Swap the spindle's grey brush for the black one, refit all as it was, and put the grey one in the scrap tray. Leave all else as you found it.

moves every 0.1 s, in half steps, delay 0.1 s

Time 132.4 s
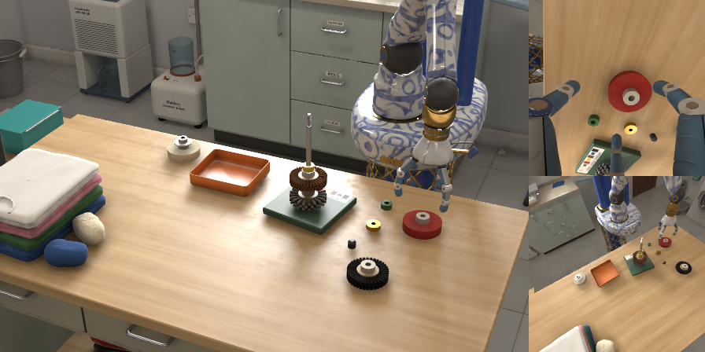C530 R590749656495600493440492421116t500434647i556533647m443532647e594627716

R409476535497500503500
R407480536496500504500
R407480536496500504500
R406480538497500506500
R406480535497500506500
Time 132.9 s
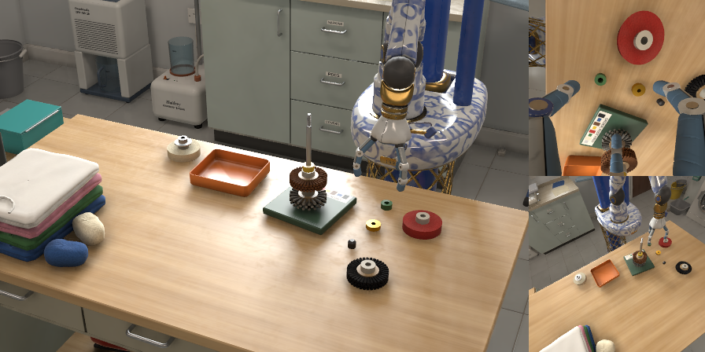C530 R565741666493599489440487421116t500434647i556533647m443532647e585622728

R407478533496500504500
R409480535496500504500
R413482534
R422484531498500504500
R439486523497500503500
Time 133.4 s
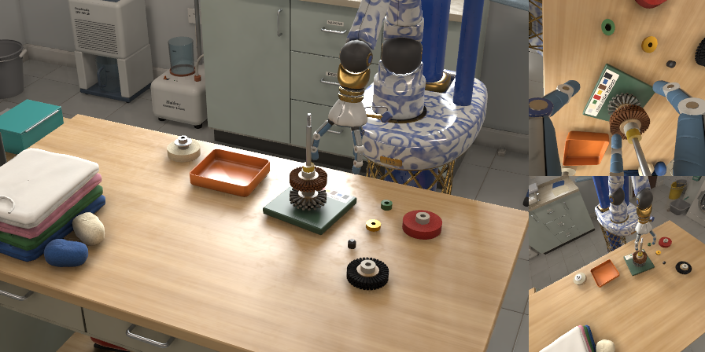C530 R540736676490598485441482422116t500434647i556533647m443532647e580620736

R459490515497502503500
R480494508
R494498503
hold
hold
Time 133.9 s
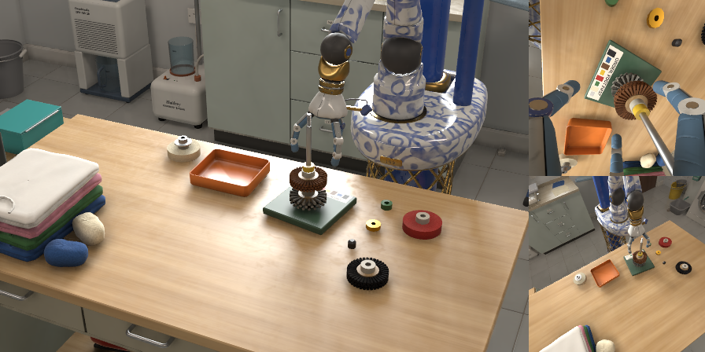C530 R530734680488598484440480422116t500434647i556533647m443532647e578620738

R496510493
R489520486
R483532480
R485540481
R490538487
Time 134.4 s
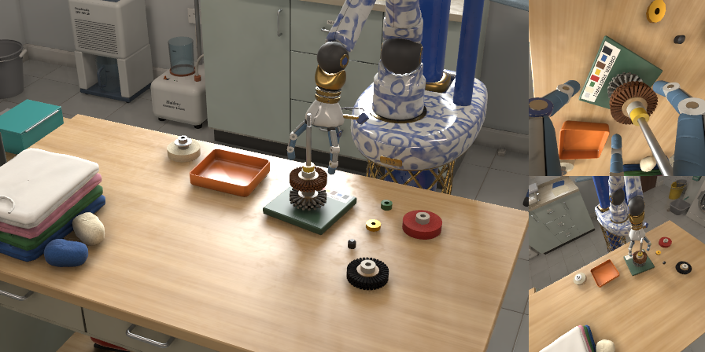C530 R528739677488598484440480422116t500434647i556533647m443532647e576622732

R496530493t500504500i499499500m502500500
R499518499t500510500i494496500m506497500
R500510500t500512500i491495500m509495500
R499504499i491495500m509495500
Rt500505500i501501500m499501500
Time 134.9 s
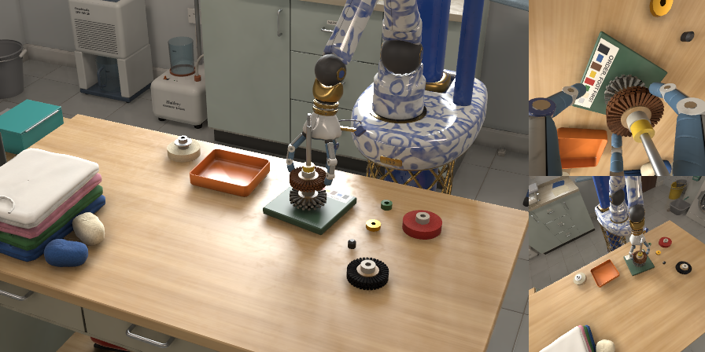C530 R527745675488598484440480422101t500444647i551529647m448530647e573624725

Rt500503500
Rt500494500i496499500m504499500
Rt500497500i490495500m510495500
Rt500502500i485492500m515492500
Rt500505500m514493500
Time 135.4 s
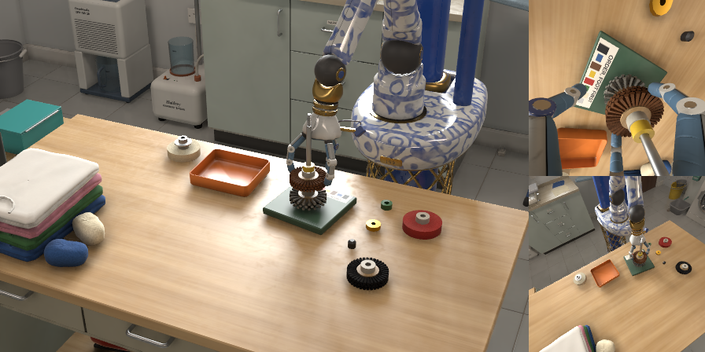C530 R526745675488598484440480422099t500444647i551528647m449528647e573624725

hold
hold
R500486500i487496499
R500468500
R500446500
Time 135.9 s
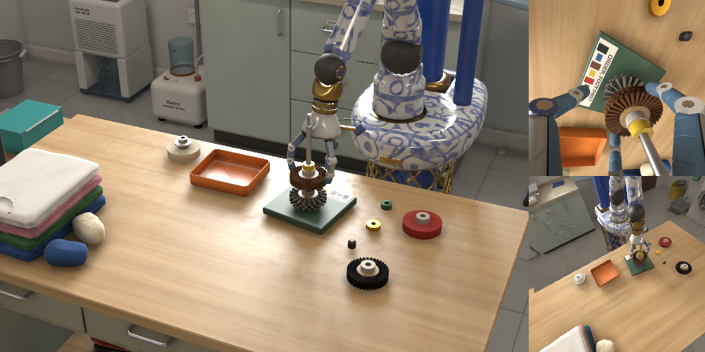C530 R526743675488598484440480422094t500448647i550524647m449525647e573624726

R500426500
R500414500
R500412500
R499414499
R499418499497500503500
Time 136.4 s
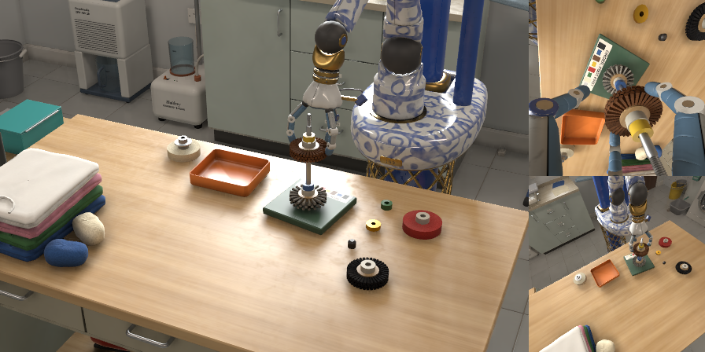C530 R527725675488598484440480422093t500448647i549524647m449525647e579620738

R497426497494498506500
R497430497493500507500
R497430497493500504500
R499428499
R496426498
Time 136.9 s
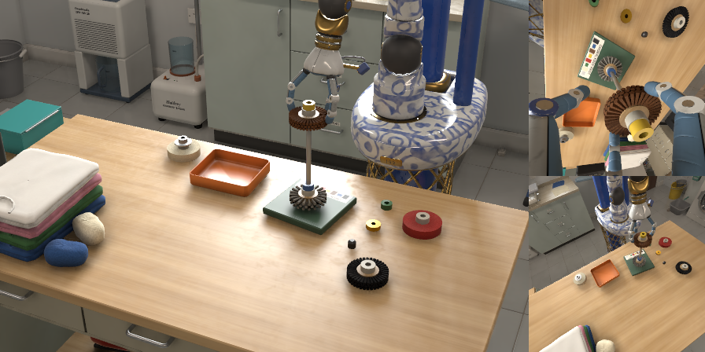C530 R526702675484596479442473423093t500448647i549523647m449524647e582618750

R490426496
R464446485
R427474473
R403498465
R396512467
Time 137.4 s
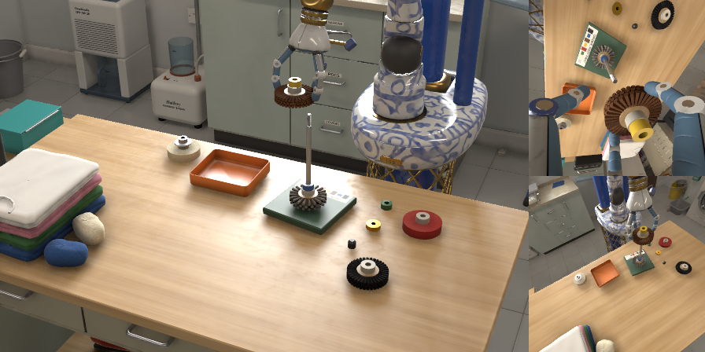C530 R515688671485597479442474423093t500448647i549523647m449524647e580619746

R404532473
R411554477
R423572483
R435584490e462532445
R442590495e461534451
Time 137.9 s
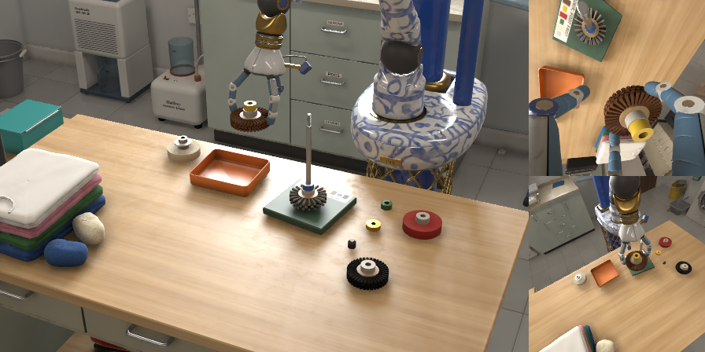C530 R491701665485597479442474423093t500448647i549523647m449524647e567625725

R444594493
R444594493
R444594493
R444594493
R445594495
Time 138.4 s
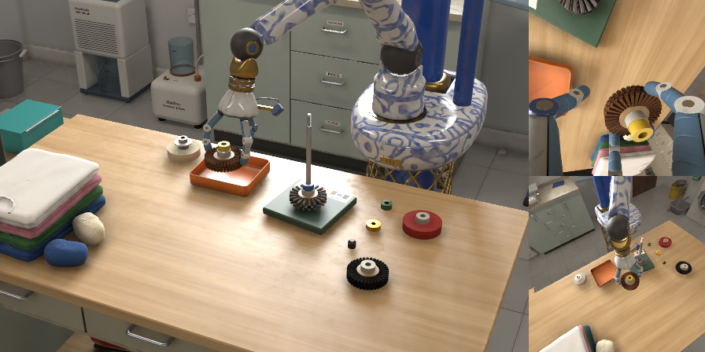C530 R476726663485597479442474423093t500448647i549523647m449524647e554636713

R449594493
R453598495
R465596495
R479590498
R493572501
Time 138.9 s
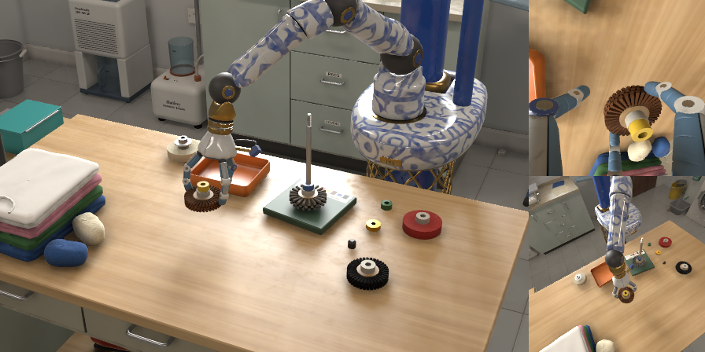C530 R463752661485597479442474423093t500448647i549523647m449524647e539652706

R500550500
R501526501
R501510501
hold
hold
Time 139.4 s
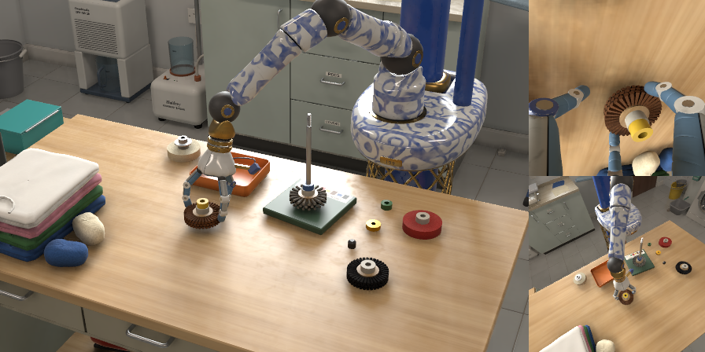C530 R463762662484596479442473423093t500448647i549523647m449524647e535658705

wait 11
R500500500
R500502500504500499500t500499500i489499500m512498500
R500504500509502495500
R499504499510502493500t500498500i490500500m511499500
R499506499511500492500
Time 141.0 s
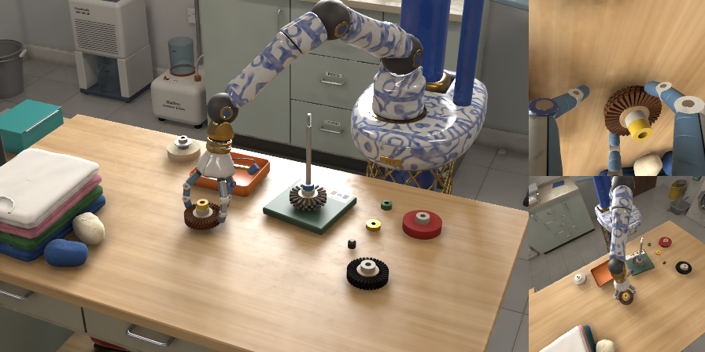C530 R463763662487598483441478423093t500448647i550523647m449524647e535660703

R499506499511500492500i491500500m510499500
R499508499511500492500t500499500
R499506499510500493500
R500504500509500495500i492499500m509499500
R500502500t500497500i495501500m506500500
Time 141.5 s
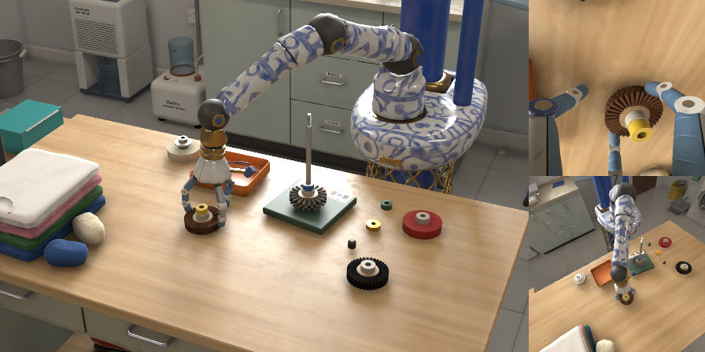C530 R463764662494600493440490421095t500446647i550524647m449525647e533667700

Rt500494500i501504500m500504500
Rt500492500i504506500m497506500
Ri504507500m496506500
Ri503506500m497505500
Ri501502500m499502500
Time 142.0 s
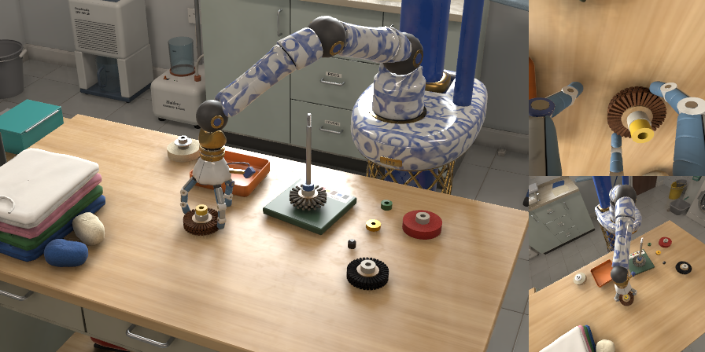C530 R463765662495600494439492421108t500438647i554530647m446531647e532669699

hold
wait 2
R500478500501500499500t500497500i502501500m498501500
R500456500i503501500m497501500
R504432504
R514418512t500502500i499499500m501499500
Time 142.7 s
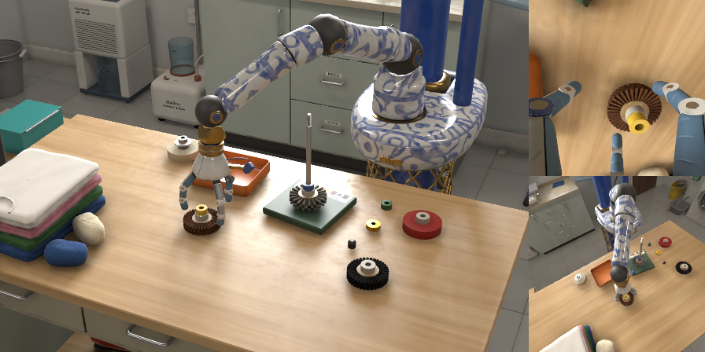C530 R463760661495600494439492421114t500435647i556532647m444533647e533667700

R540438533t500505499i496498500m504498500
R568470557499500501500t500502500i499500500m500500499e560412525
R583488570496500501500t500501500i498499500m501500500e567410533
R586494573496500501500t500504500i494497500m505497500e560422539
R585498571t500499500i498499500m502499500e554432545
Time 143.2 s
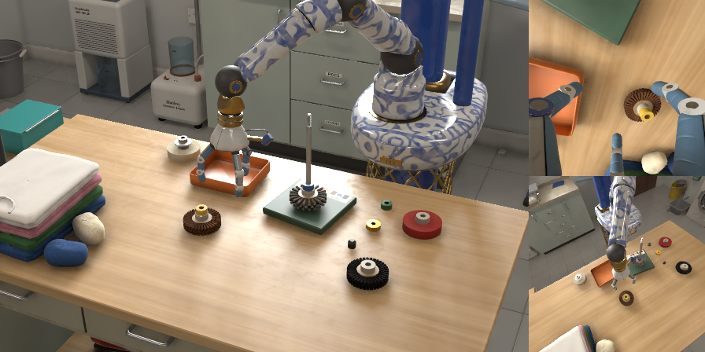C530 R476747672494599492440490421110t500438647i555531647m445532647e545647706

R583500570499500501500i502501500m499500500
R585500571
R586498570499500501500
R591498560499498501500
R597498543496498501500
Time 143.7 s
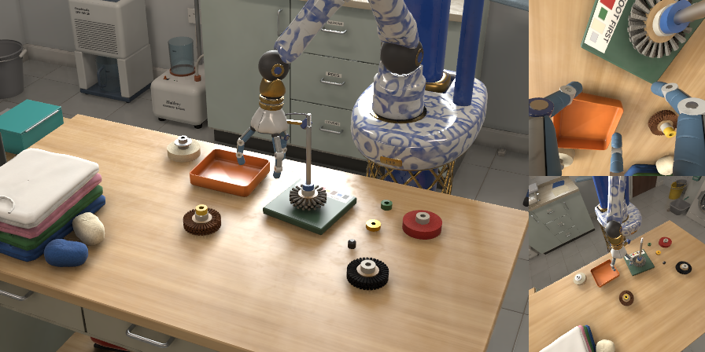C530 R498747690491599489440486421109t500437647i554531647m446531647e560630721

R597500506496500501500
R593500472499500501500
R580500445499500501500
R565500435
R544500444497500500500
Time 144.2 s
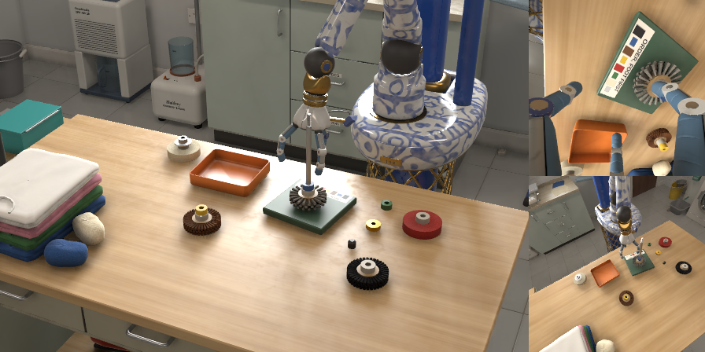C530 R523747689488598486441481422110t500437647i554531647m446531647e573623729

R529500461
R516498482
hold
hold
hold
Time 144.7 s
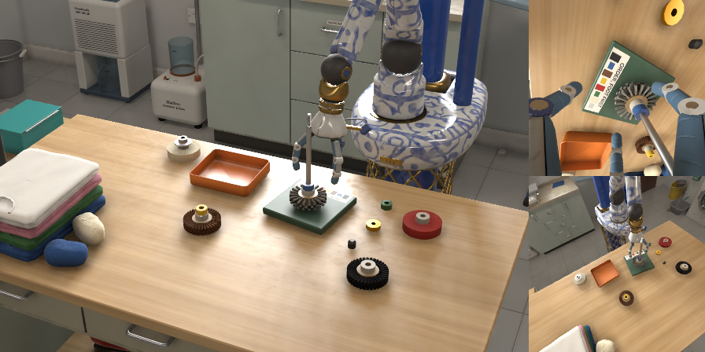C530 R531746680488598485441480422110t500437647i554531647m446531647e576623726

R493510493
R489520486
R483532480
R483540480499500501500
R486538486
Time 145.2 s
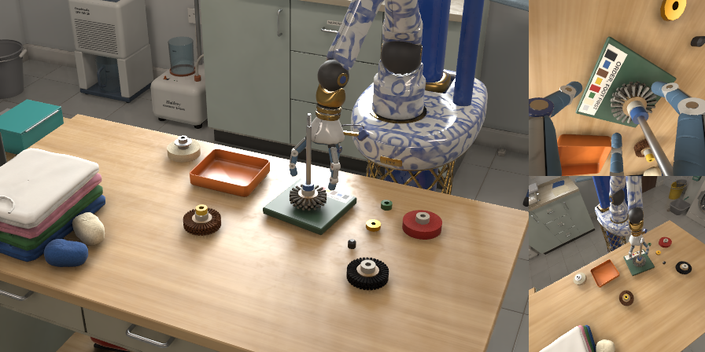C530 R528751677488598485441481422110t500437647i554531647m446531647e574626721

R494530494t500504500i498499500m502499500
R500518500t500509500i493496500m507496500
R500510500t500511500i490494500m510495500
R499504499t500500499i498499500m502499500
Rt500499500i494498501m506498501
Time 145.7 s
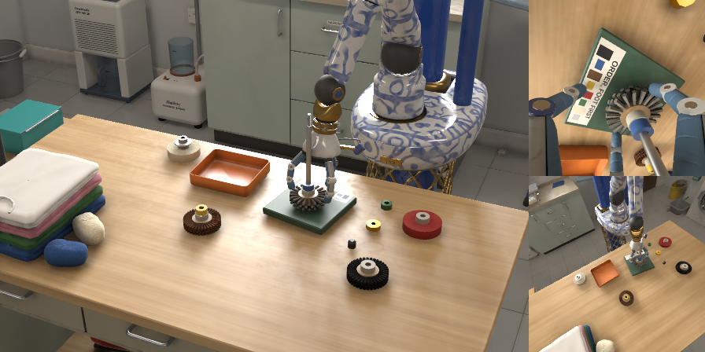C530 R527758675488598484441480422099t500445647i551528647m448529647e569629716

R499500499t500503500i489496500m511495500
Rt500506500i489495500m512495500
Ri489496500
hold
hold
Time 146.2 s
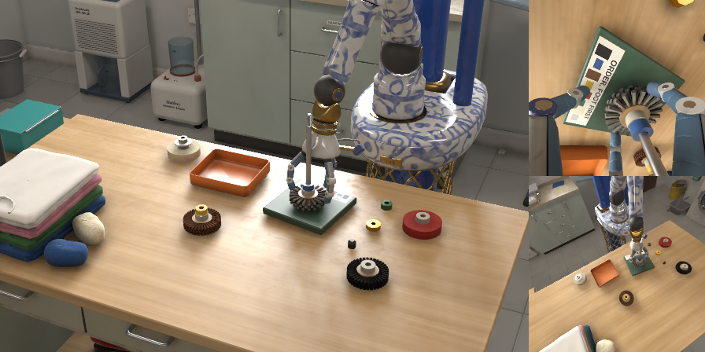C530 R526758675488598484441479422094t500449647i551526647m449526647e569630716

hold
R500482500
R500460500
R500434500
R500418500
R500412500
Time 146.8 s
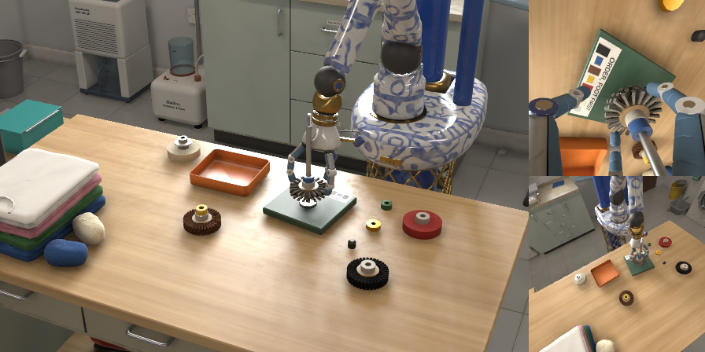C530 R526750675488598484441479422094t500449647i550526647m449526647e573626720

R500410500
R499410499
R499410499
R499412499
R499414499499500501500
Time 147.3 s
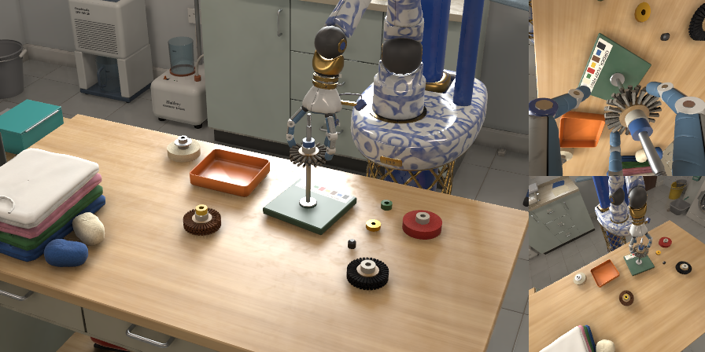C530 R526725675488598484441480422093t500450647i550525647m449526647e580620737

R499422499494500506500
R499428496493500507500
R499428496494500506500
R499426496
R500422497
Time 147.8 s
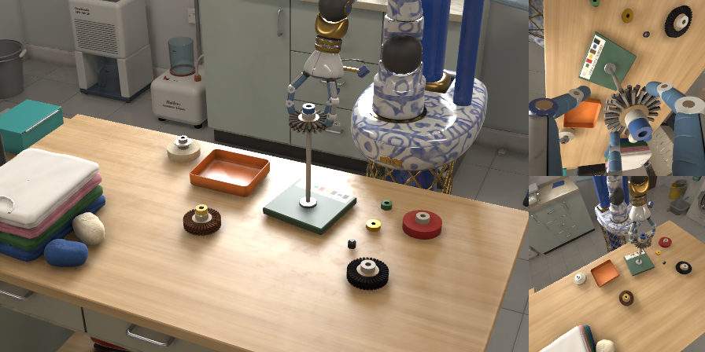C530 R526704674484597480441474423093t500450647i550525647m449525647e582618750

R506426489
R526450461
R550478430
R565502415
R570518417
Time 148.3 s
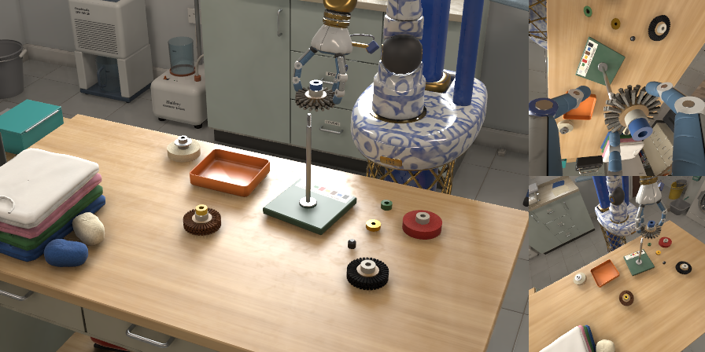C530 R532688666484597480441474423093t500450647i550525647m449525647e582618749

R571538429497500500500
R572556439
R570568446
R569574451
R567574455e524514450
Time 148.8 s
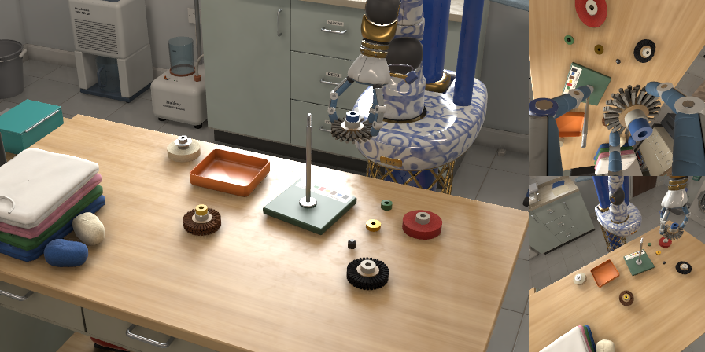C530 R549698648483596479441474423093t500450647i550525647m449525647e585620735

R567576455
R569574453
R569574453
R567574455
R567574455
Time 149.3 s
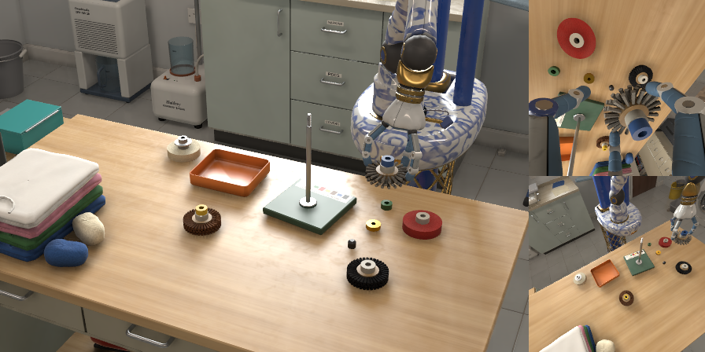C530 R569720634483596480441474423093t500450647i550525647m449525647e591626719

R569574453
R566576453
R563578456
R557582459
R540586473
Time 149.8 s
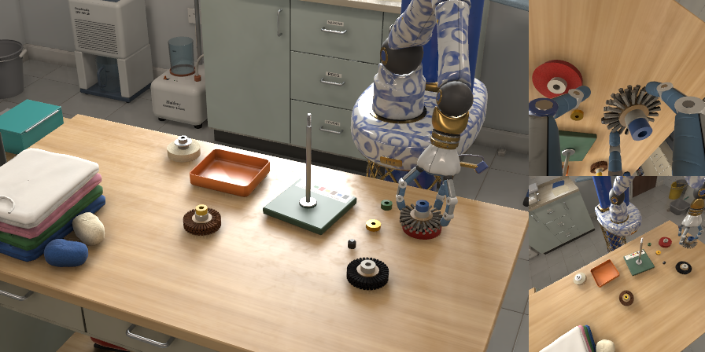C530 R585739622483597480441474424093t500450647i550525647m449525647e601637702

R523584484497498500500
R507566493
R501544499
R499522501
hold
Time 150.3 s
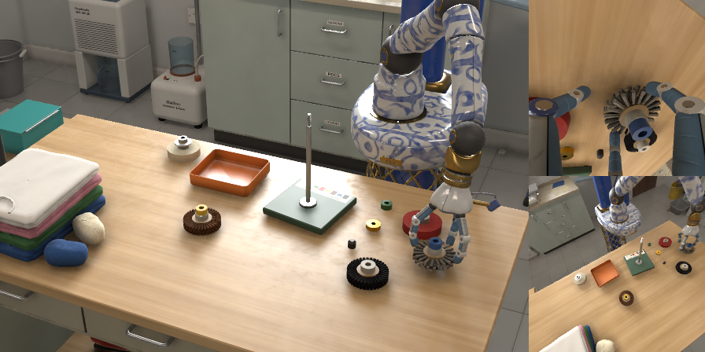C530 R593761616483596479442473423093t500450647i550525647m449525647e606648692

hold
hold
hold
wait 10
R500502500504500496500i490499500m510498500
R500504500509500495500t500499500i491499500m509499500
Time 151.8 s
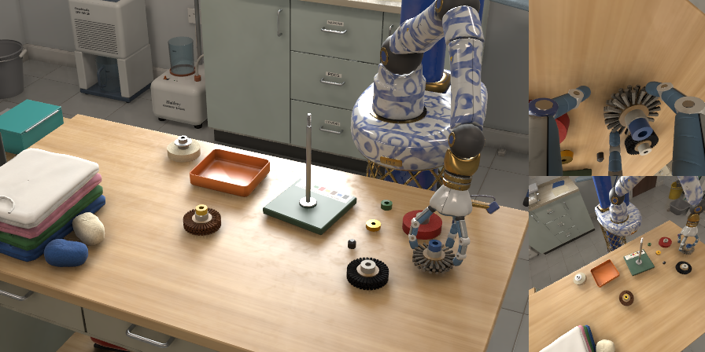C530 R593762616484596478442473423093t500450647i550525647m449525647e605649692

R499504499510500493500t500498500i492500500
R499506499510500493500m508500500
R497506500511500492500t500498500i493500500
R499506499511500492500
R499504499509500492500
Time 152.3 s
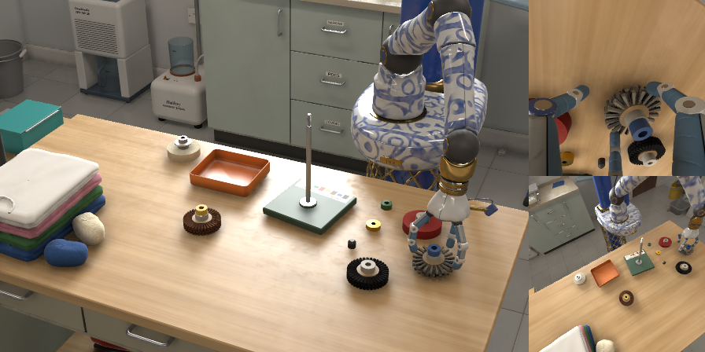C530 R593763616491599489440485421095t500447647i551525647m449525647e600651688

R500504500507500493500m507500500
Rt500497500i496501500m505501500
Rt500493500i500504500m500504500
Rt500491500i503506500m497505500
Ri503505500m497505500
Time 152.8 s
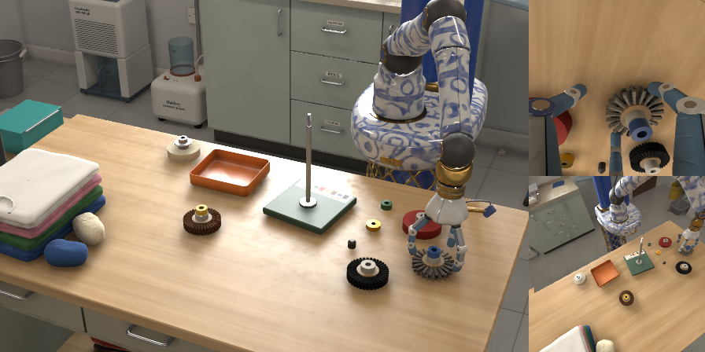C530 R593764616495600493440491421099t500444647i552527647m449527647e597653686

Ri503504500m497503500
Ri502501500
Ri501500500m499500500
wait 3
R500484500501500499500t500497500i502501500m498501500
R499468499
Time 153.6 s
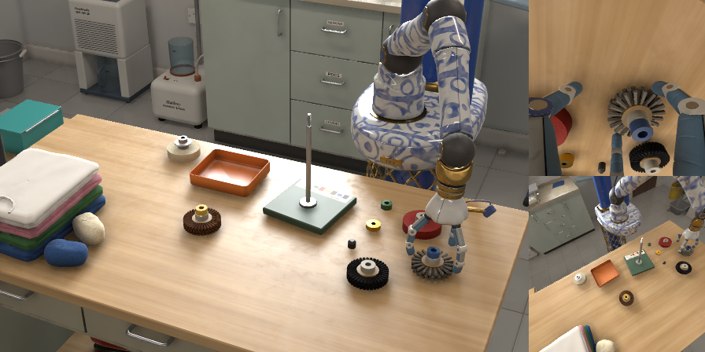C530 R593764616495600493440491421110t500437647i555532647m445532647e597653686

R499448499501500499500
R497436497504500499500t500504500i498499500m502499500
R489446486506500497500t500510500i493496500m507496500
R481464471509500495500t500513500i490495500m510494500
R478488468509500495500t500509500i490495500m510494500
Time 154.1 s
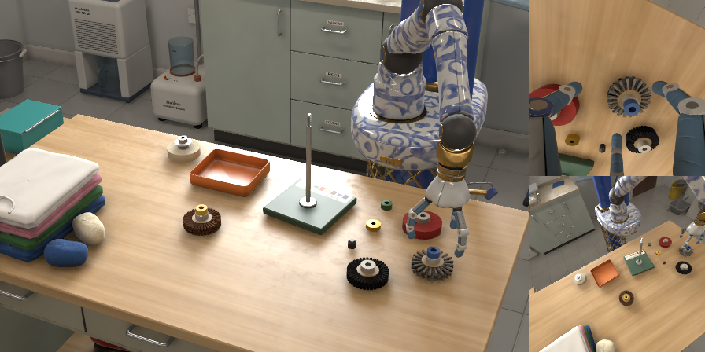C530 R592751615496600495440494420108t500439647i554531647m446531647e595649689

R482504476506500494500i490494500m510494500
R490506487t500503500i490494500m510494500
Rt500504500i490494500m510494500
Rt500506500i490494500m511494500
Rt500510500i489494500m511494500
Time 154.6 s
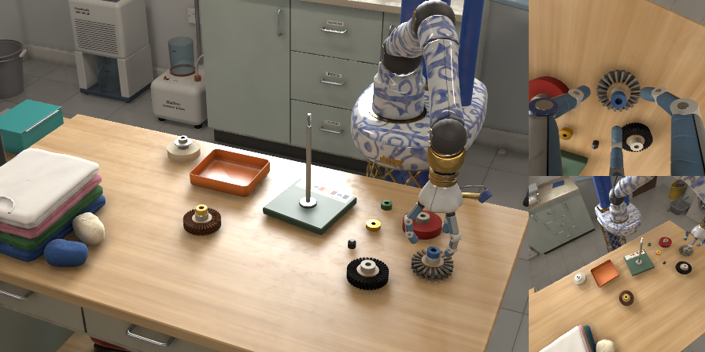C530 R589750610500600500440500420077t500450647i538522647m462522647e591655685

Rt500512500i490494500m509495500
Rt500512500i495497500
Rt500502499i498498499m502499499
Rt500504499i493496498m507496498
Rt500501500i499499500m501500500
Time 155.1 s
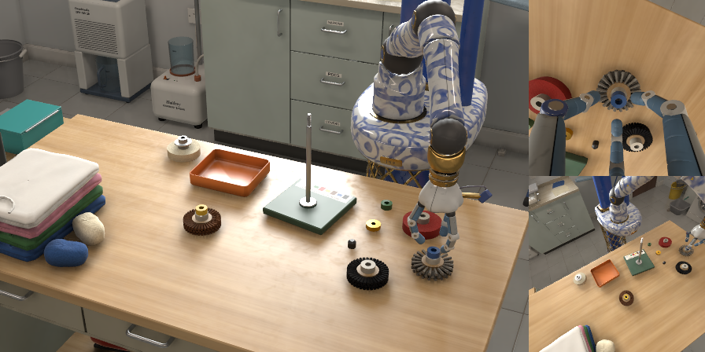C530 R589750610500600500440500420049t500464647i527516647m473515647e591655685

Rt500504500
Rt500504501
R497504497t500501500i499500500m501499500
R494514494t500503499i494497498m505497498
R494524494t500502500i501500500m499500500
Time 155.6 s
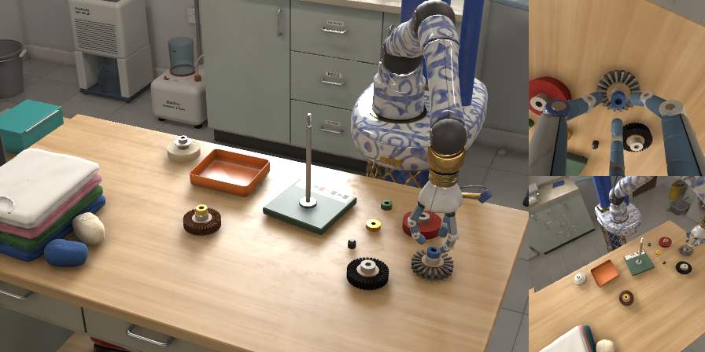C530 R589750610500600500440500420045t500468647i526515647m475515647e591655684

R497526497
R497522500t500504501i497498501m503498501
R499514501t500509500i490495500m509495500
R500506500t500512500i489494500m510494500
Rt500510500i496498500
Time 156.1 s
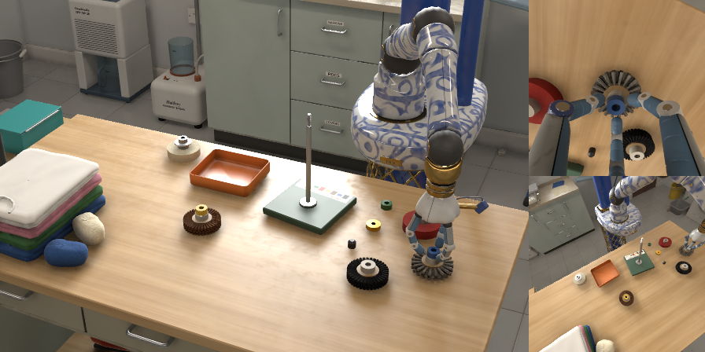C530 R587757609500600500440500420034t500474647i521512647m479512647e591658682

Rt500503499i496498498m504498498
Rt500505496i491495495m508495495
Rt500507496i488493494m511493494
Rm510494495
Rt500507497i490494495m510495495
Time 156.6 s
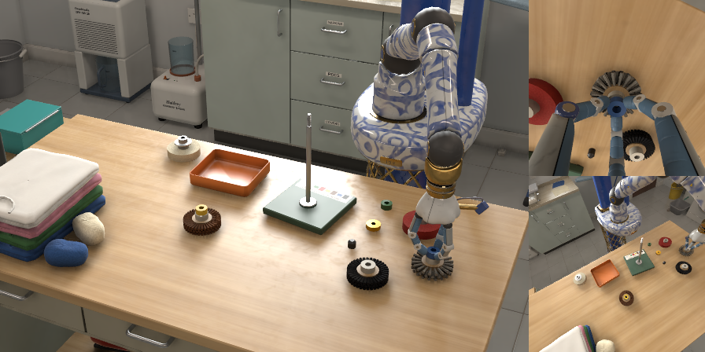C530 R588757609500600500440500420022t500480646i516509646m483509646e591658682

hold
hold
hold
R500500500
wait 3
R497480500
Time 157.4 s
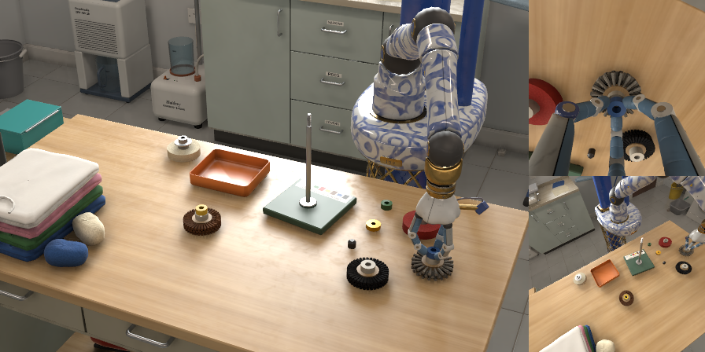C530 R588757609500600500440500420022t500480646i516509646m484509646e591658682

R486462497
R454466489
R420482483
R397492477
R393498475
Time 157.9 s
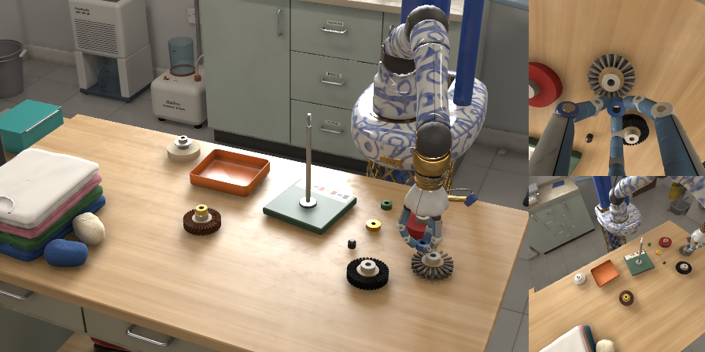C530 R578751607500600500440500420022t500480646i516509646m484509646e586658682

R397500477
R406504480
R434514486
R465522492
R487516495
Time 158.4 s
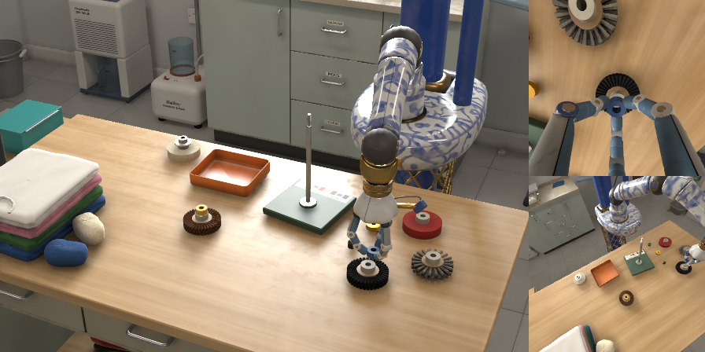C530 R553752602501600500440500420022t500480646i516509646m484509646e572669678

hold
hold
hold
hold
R501506504
R503512506
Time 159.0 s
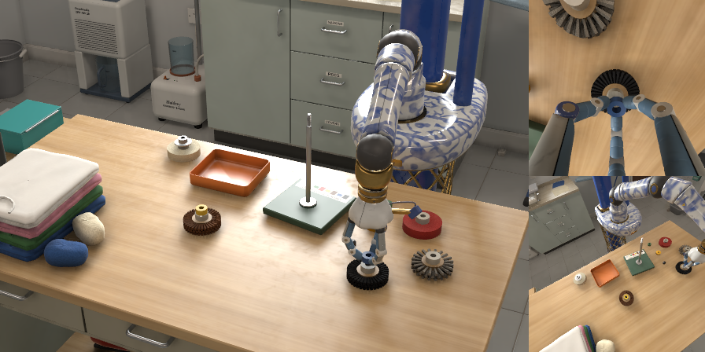C530 R551754601500600500440500420022t500480646i516509646m484509646e572670678

R503514503
R500512500i490495495m510496496
R500508500
hold
hold
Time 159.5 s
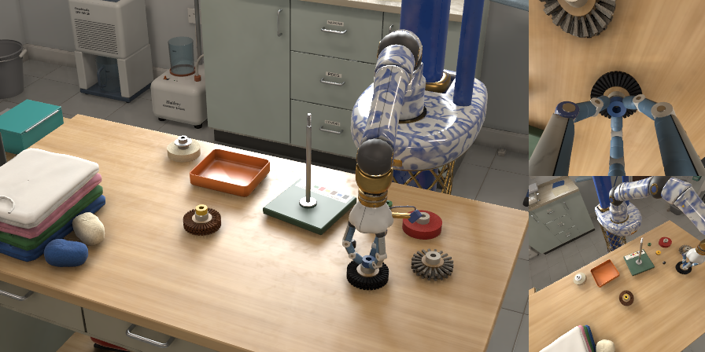C530 R551757602500600500440500420022t500480646i516509646m484509646e572671677

hold
Rt500504499i495497498m505498498
Rt500499500i499500500m501500500
Ri501500500m499500500
Rt500498500i501501500m499501500
Rt500498500i502501500m498501500
Rt500497500i502501500m498502500
Rt500493500i508505500m493504500
hold
Rm495503500
